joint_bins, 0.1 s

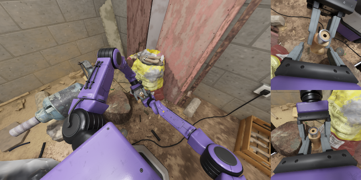R joints 69 -15 76 57 48 12 11, 478 336 374, 28 85 -45, 96 -20 22, 33. L joints 116 33 -7 78 49 -74 47, 485 355 345, -5 -66 -75, -98 18 -10, 80. Torso joints 267. Camera 106 55 981, 47 46 -75, 70 -72 0

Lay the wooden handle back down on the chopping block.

128 128 128 128 128 128 128 64 127 128 128 127 128 127 128 109 128
